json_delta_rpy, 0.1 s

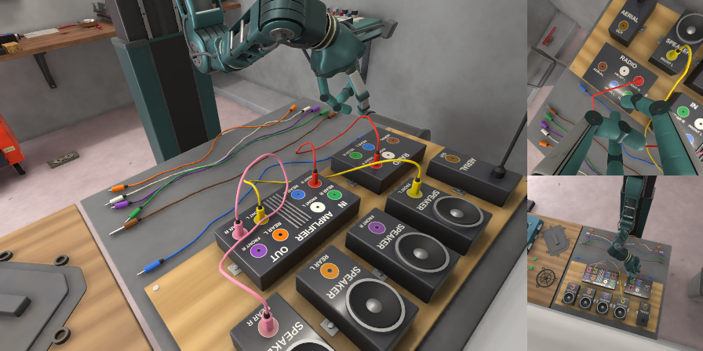R 472 124 164, 24 35 -91, 11 -94 -33, 27, tips 0 30 107, 16 9 152, -16 9 153. Base. Camera 791 -368 436, -63 48 -61, 65 76 -8

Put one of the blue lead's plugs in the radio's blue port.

{"arm": {"position": {"x": -13.7, "y": 15.8, "z": -14.3}, "rotation": {"roll": 3.9, "pitch": 2.8, "yaw": -0.6}, "grip": 0.18}}
